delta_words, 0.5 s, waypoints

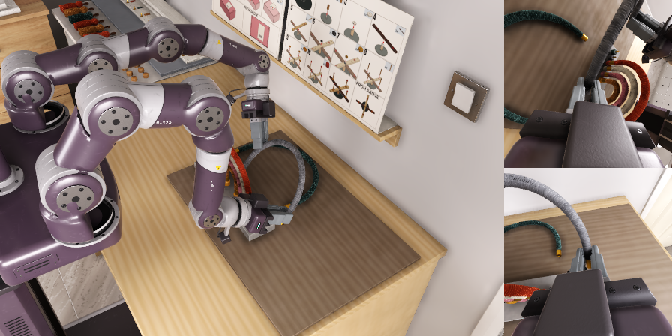R 81 864 777, 81 47 36, 45 -10 -89, 15. L 25 830 1009, 6 78 -62, -58 -48 -66, 16. Base. Camera 973, 0 67 74, 100 0 0

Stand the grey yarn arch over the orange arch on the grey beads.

R right 0 tipaway 0 open 14 L right 0 tipaway 0 close 16 B500500500
